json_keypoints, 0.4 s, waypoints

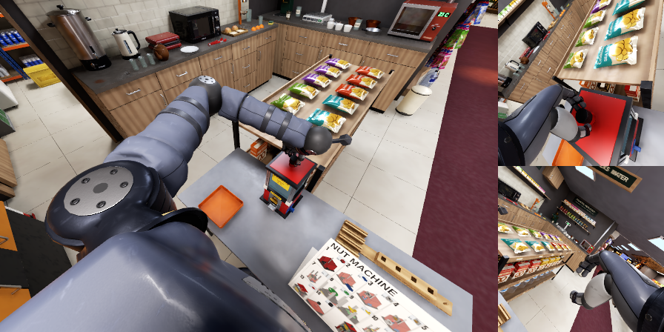R 460 -370 560, 51 24 -82, 75 34 57, 37, tips 15 20 124, 23 73 125, 6 73 126, -10 40 66, -21 39 60. L 542 184 331, 0 0 -100, -68 -74 0, 33, tips 15 -22 124, 24 -71 125, 6 -70 125, -10 -40 66, -22 -39 59. Base. Head 40 52. Camera 108 48 824, 47 40 -79, 65 -76 0
{"right": {"points": [398.4, -399.3, 658.7, 438.3, -380.2, 543.5, 481.4, -360.5, 576.0], "thumb": [15.1, 20.3, 124.5], "index": [23.4, 73.0, 125.3], "middle": [6.3, 72.5, 125.6], "ring": [-9.7, 40.3, 65.9], "little": [-21.0, 38.7, 59.8]}, "left": {"points": [541.8, 184.1, 451.3, 523.8, 164.6, 331.3, 559.8, 203.5, 331.2], "thumb": [15.2, -22.5, 124.2], "index": [23.8, -70.7, 125.2], "middle": [6.5, -70.3, 125.4], "ring": [-10.2, -40.3, 65.8], "little": [-21.7, -39.0, 59.3]}, "base": [0.0, 0.0, 0.000], "head": [0.702, 0.909]}

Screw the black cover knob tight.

{"right": {"points": [398.2, -398.8, 658.9, 438.1, -379.7, 543.7, 481.2, -360.0, 576.3], "thumb": [14.4, 20.0, 124.5], "middle": [6.3, 72.5, 125.7], "ring": [-9.7, 40.3, 65.4], "little": [-21.2, 39.1, 59.4]}, "left": {"points": [542.3, 184.6, 451.6, 521.1, 176.7, 331.8, 561.4, 191.7, 331.4], "thumb": [15.2, -27.2, 124.1], "index": [23.6, -65.7, 125.2], "middle": [6.5, -64.6, 125.1], "ring": [-10.2, -40.3, 66.8], "little": [-21.5, -38.9, 59.2]}}
